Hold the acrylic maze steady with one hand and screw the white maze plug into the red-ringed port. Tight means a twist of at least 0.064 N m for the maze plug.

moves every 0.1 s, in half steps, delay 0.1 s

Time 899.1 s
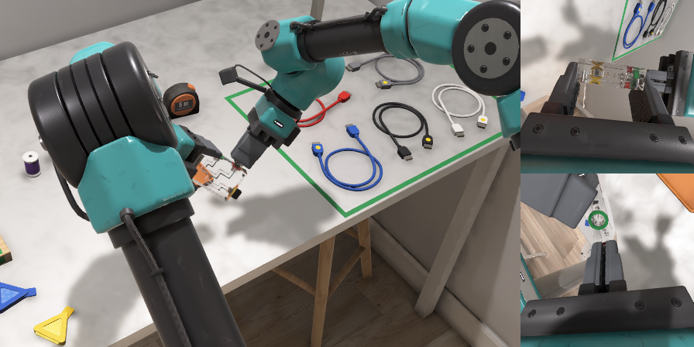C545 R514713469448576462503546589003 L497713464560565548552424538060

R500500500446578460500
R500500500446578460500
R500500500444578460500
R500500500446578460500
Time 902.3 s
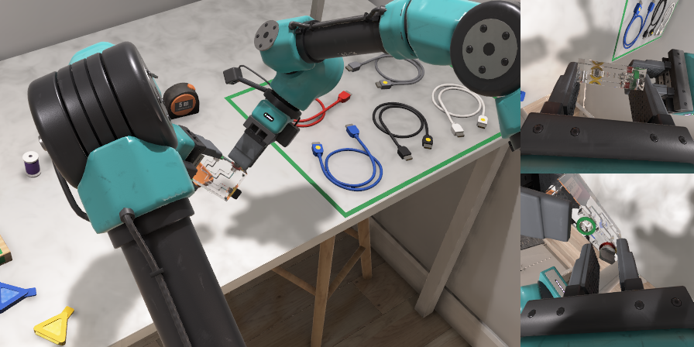C545 R514713469448576461518554582024 L497713464560565548552424538060

R500500500535448528500
hold
R500500500504496502500
hold
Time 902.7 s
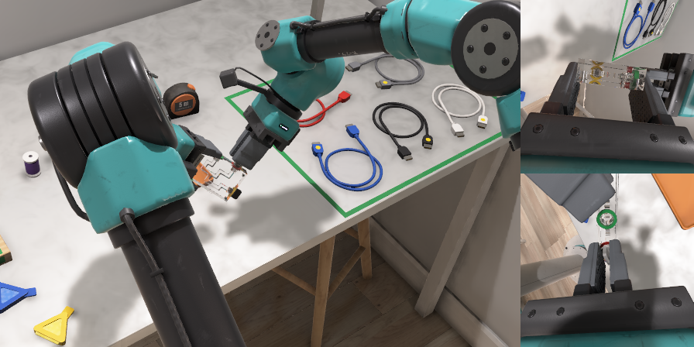C545 R514713469447576461476531592006 L497713464560564548552424538060

hold
R500500500498502498500
R500500500481528486500
R500500500459558469500
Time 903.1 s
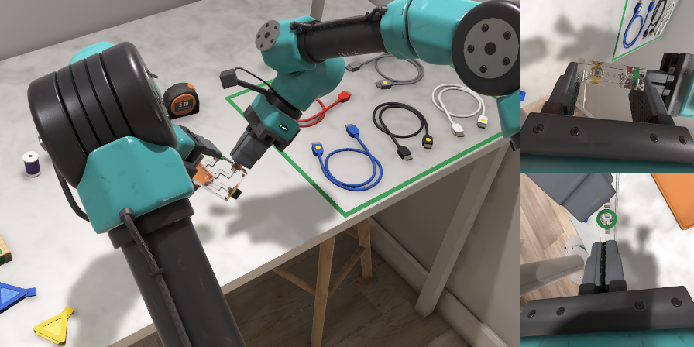C545 R514713469448576462476530592003 L497713464560564548552424538060

R500500500448574462500
R500502500446578460500
R500500500446578460500
R500500500446578460500
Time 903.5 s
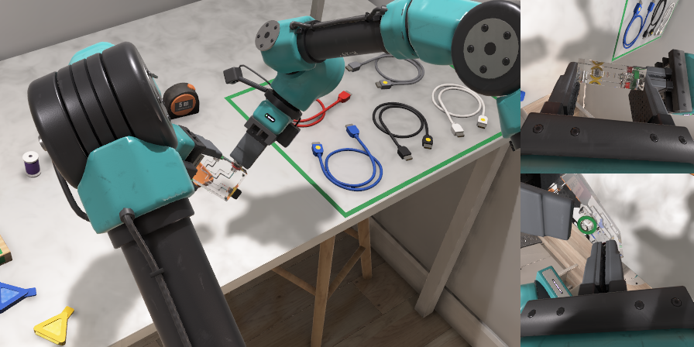C545 R514713469447576462532559574003 L497713464560564548552424538060

R500500500446578458500
R500500500444578458500
R500502500446578460500
R500502500446578460500
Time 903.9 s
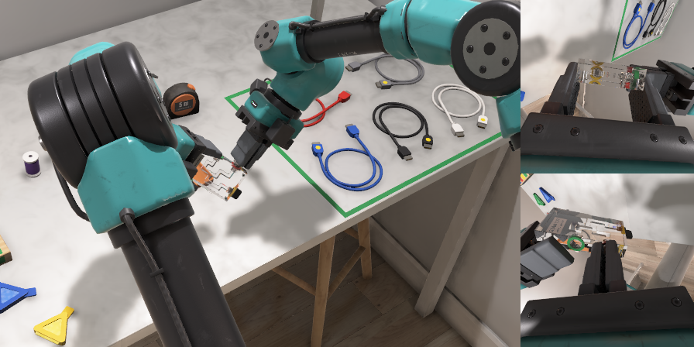C545 R514713469448576461578561514003 L497713464560564548552424539060

R500500500444578460500
R500500500444578460500
R500500498446578460500
R500500498446578460500
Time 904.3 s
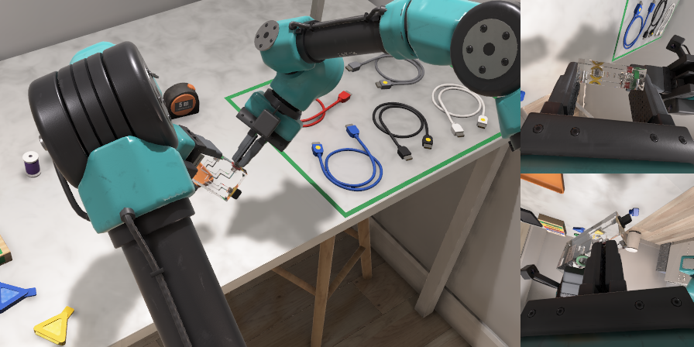C545 R514713469448576461580527446003 L497713464559565548552424539060

R500500500444578460500
R500500500444576460500
R500500500461554472500
R500500500483524488500
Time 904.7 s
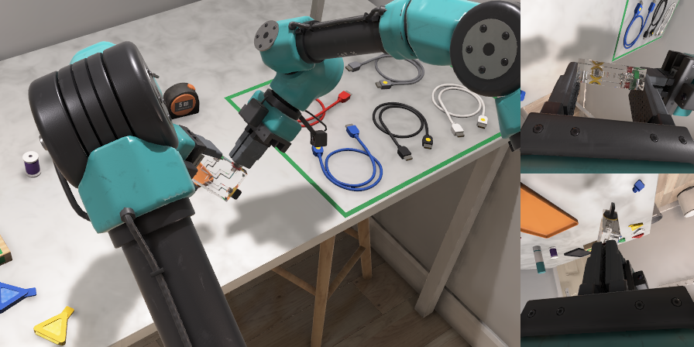C545 R514713469448576461535478409003 L497713464559565548552424539060

hold
hold
R500500500500500500521
hold
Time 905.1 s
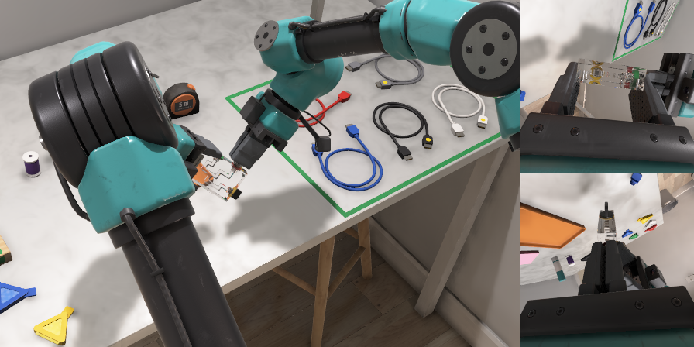C545 R514713469448576461524470408003 L497713464559565548552424539060

hold
hold
hold
hold
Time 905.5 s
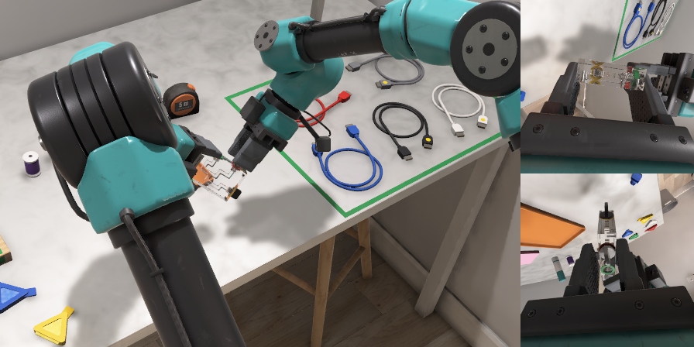C545 R514713469448576461524470408024 L497713464560564548552424538060

R500500500506490505500
R500500500526460521500
R500500500547434535500
R502500500554424540500
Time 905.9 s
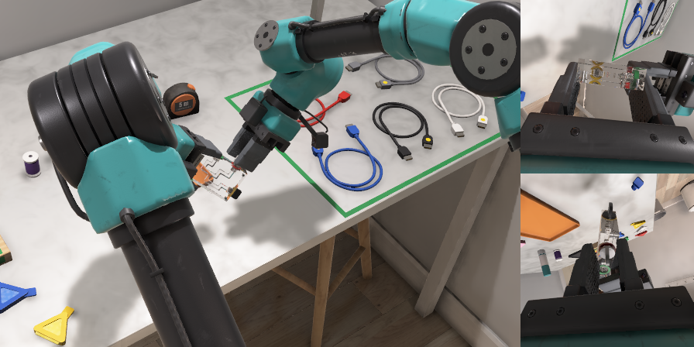C545 R514713469448576461545485412024 L497713464560564548552424538060

R500500500554422540500
R500500500554422540500
R500500500554420540500
R500500500554420540500
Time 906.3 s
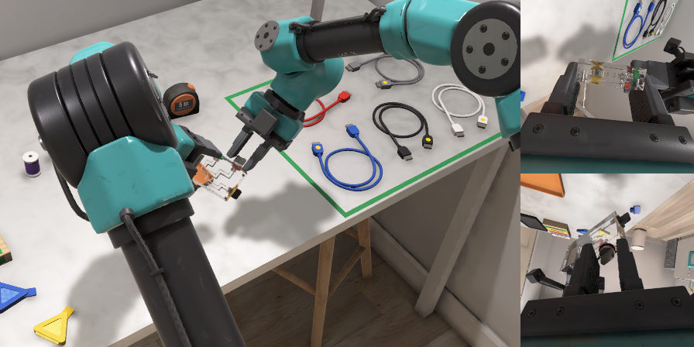C545 R514713469448576461583534455024 L497713464560565548552424538060

R500500500554422540500
R500500500556422540500
R500500500554422540500
R500500500554420540500
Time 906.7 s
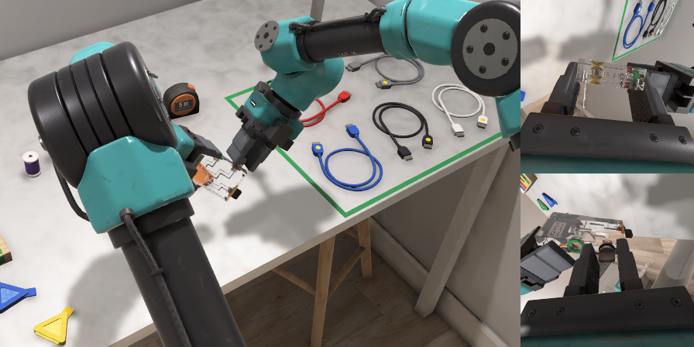C545 R514713469448576462574563525024 L497713464560564548552424538060

R500500500554420540500
R500500500554422540500
R500500500556422542500
R500500500554422540500
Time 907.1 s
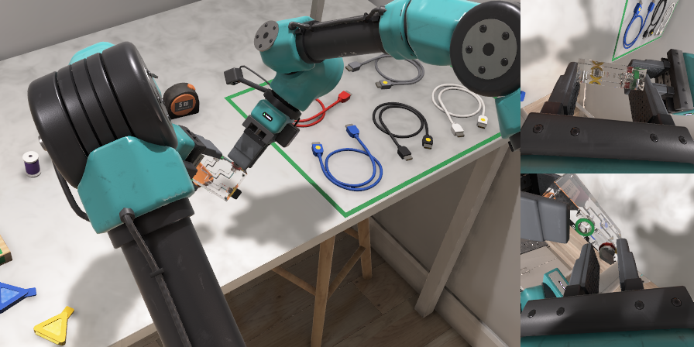C545 R514713469448576461522556580024 L497713464560564548552424538060

R500500500549428535476
R500500500530456521500
hold
hold
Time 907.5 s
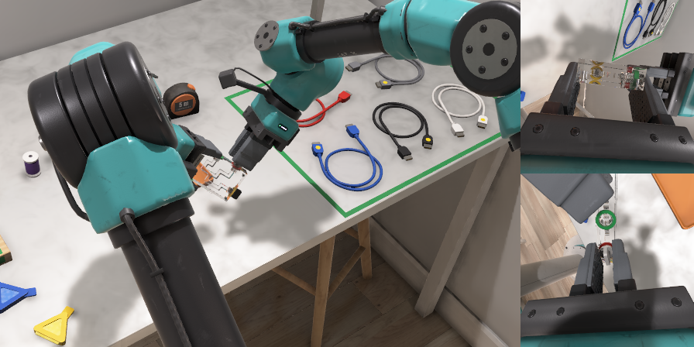C545 R514713469448576461476530592011 L497713464560564548552424538060

R500500500500500500500
hold
R500500500494508497500
R500500500476536481500
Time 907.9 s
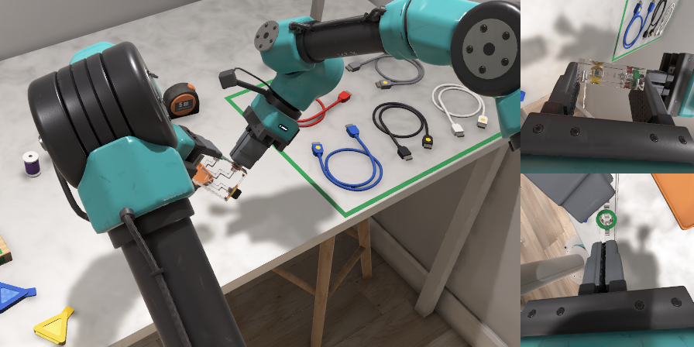C545 R514713469448576461476531592003 L497713464559565548552424538060

R500500500455564467500
R498500498448576462500
R500500500446580460500
R500500500446578460500
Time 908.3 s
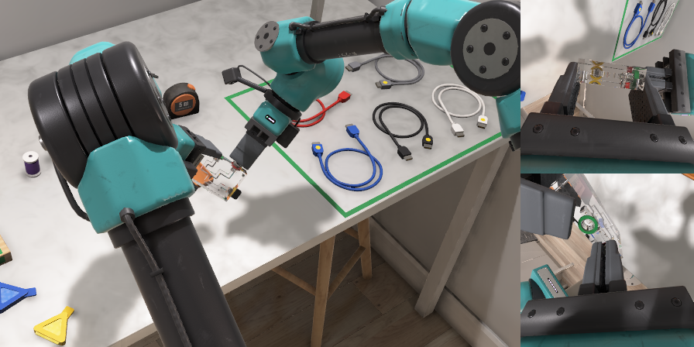C545 R514713469448576462529558576003 L497713464560565548552424538060

R500502500444578460500
R500500500446578460500
R500500500446578460500
R500500500446578460500
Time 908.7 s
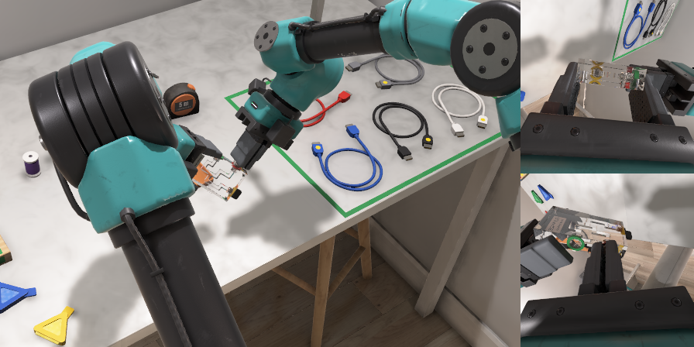C545 R514713469448576462577561518003 L497713464559565548552424539060

R500502500446578460500
R500500500444580460500
R500500500446578460500
R500500500446578460500
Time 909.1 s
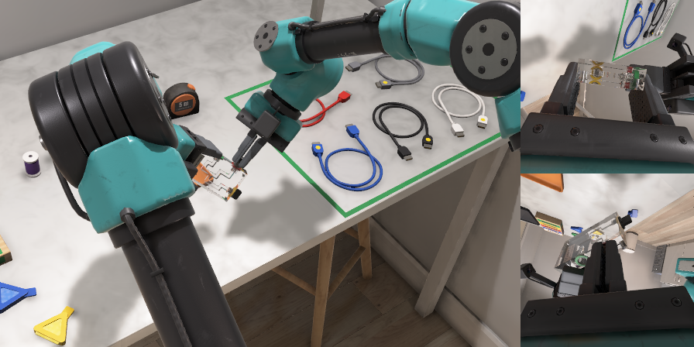C545 R514713469448576461581529448003 L497713464559565548552424539060

R500500500446578460500
R500500500446580460500
R500500500450574462521
R500500500468546477500
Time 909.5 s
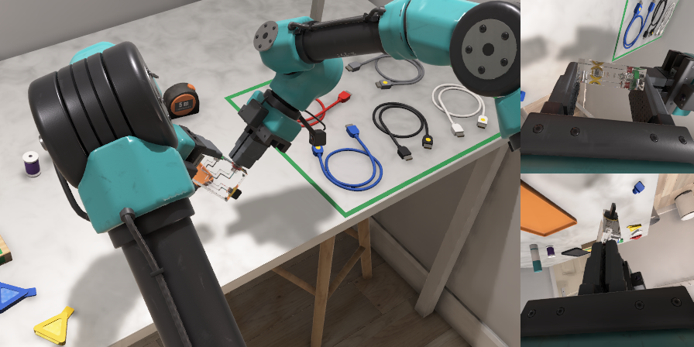C545 R514713469448576461538480410003 L497713464560565548552424538060

hold
R500500500498502500500
hold
hold
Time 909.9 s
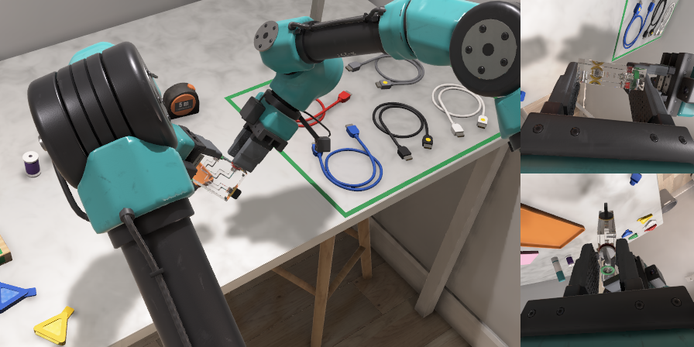C545 R514713469448576461524469408024 L497713464560564548552424538060

R500500500504494502500
R500500500522468516500
R500500500543438533500
R500500500554424540500
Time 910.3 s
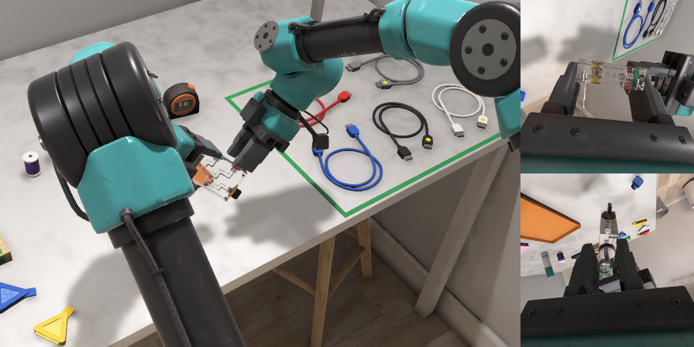C545 R514713469448576461542483411024 L497713464560564548552424538060

R500500500554422540500
R500500498554420540500
R500500500554420540500
R500500500554422540500
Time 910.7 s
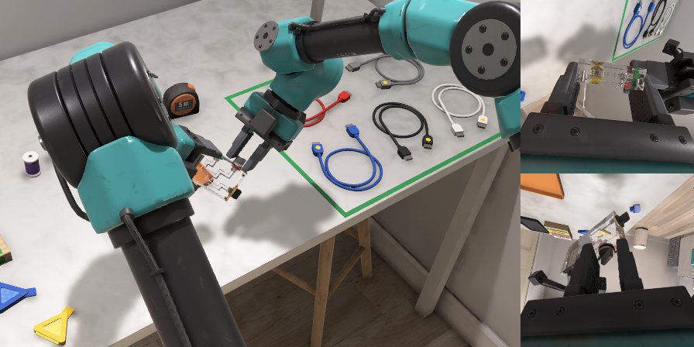C545 R514713469448576461582532452024 L497713464560564548552424538060

R500500500554422540500
R500500500556420540500
R500500500556420540500
R500500500554422540500
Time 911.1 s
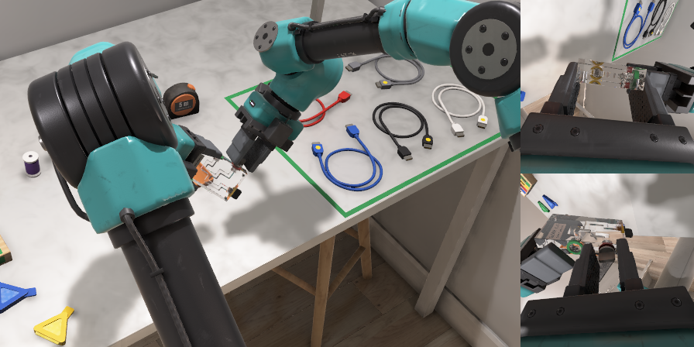C545 R514713469448576462575562522024 L497713464560564548552424538060

R500500500554422540500
R500500500552422540500
R500500500552422540500
R500500500554422540500
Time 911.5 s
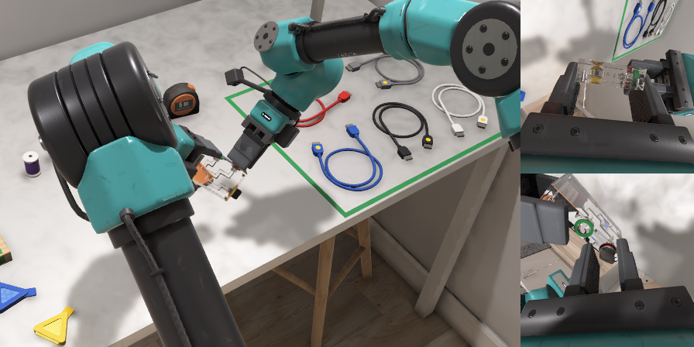C545 R514713469448576461525557578024 L497713464560565548552424538060

R500500500552424540476
R500500500533450526500
R500500500513482509500
hold
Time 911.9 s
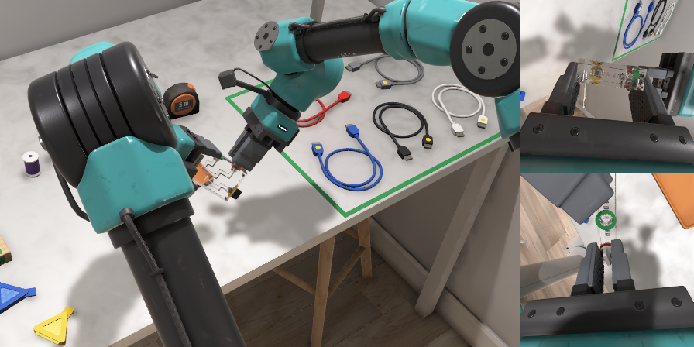C545 R514713469448576461476531592009 L497713464560564548552424538060

hold
hold
R500500500496504498500
R500500500480530484500
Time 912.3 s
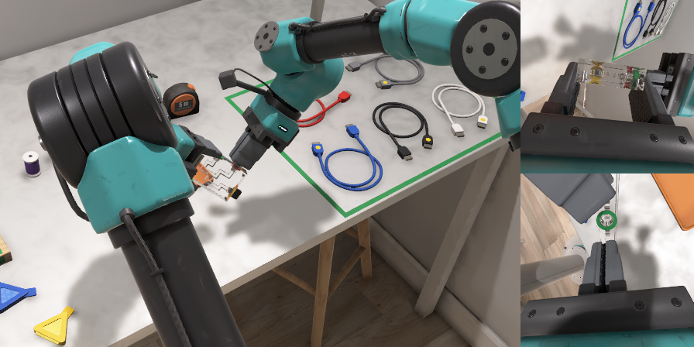C545 R514713469448576461476530592003 L497713464560564548552424538060

R500500500459560469500
R500500500448576462500
R500500500446578460500
R500500500446578460500
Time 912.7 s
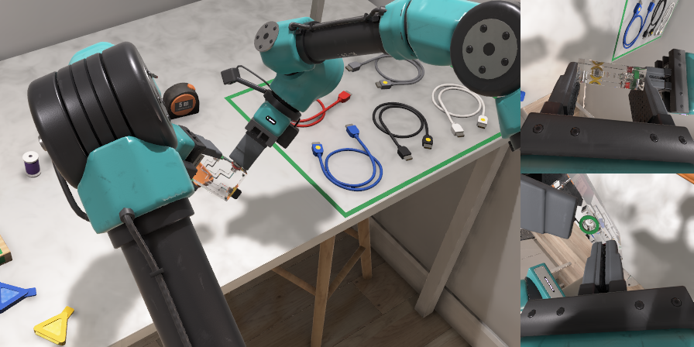C545 R514713469447576462525557578003 L497713464560564548552424538060

R500500500446578460500
R500500500446578460500
R500500500446578458500
R500500500444578458500
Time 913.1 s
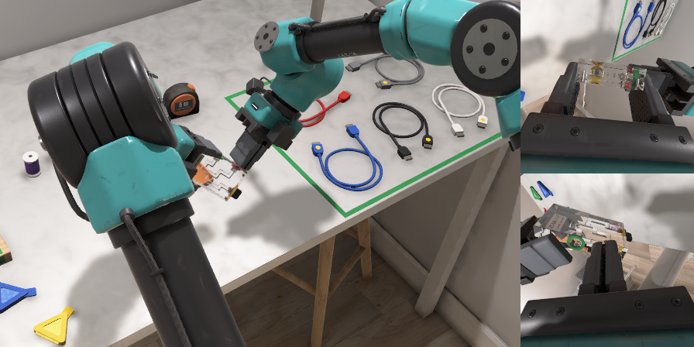C545 R514713469448576462575562521003 L497713464560564548552424538060

R500500500444578460500
R500502500444580460500
R500500500446578460500
R502500500446576460500
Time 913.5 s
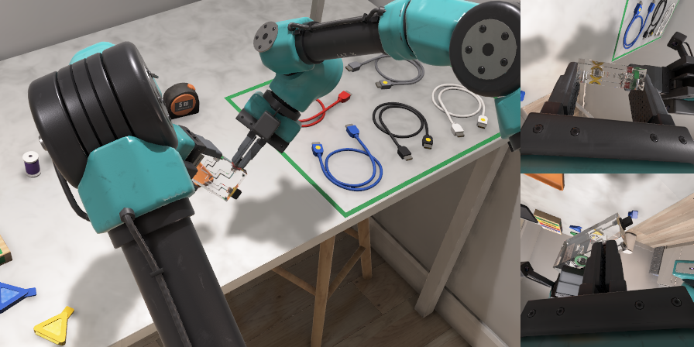C545 R513714469448576462581531451003 L497713464559565548552424539060

R500500500446576460500
R500500500444580460500
R500500498446578460500
R500500498465550474500
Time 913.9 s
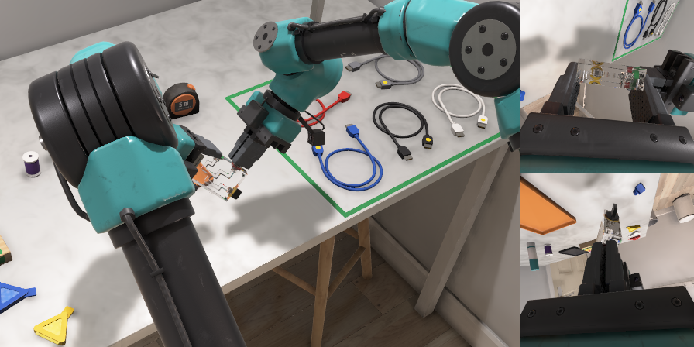C545 R513714469448576461541482410003 L497713464559565548552424539060

R500500500485520490500
hold
hold
R502500500500498500521
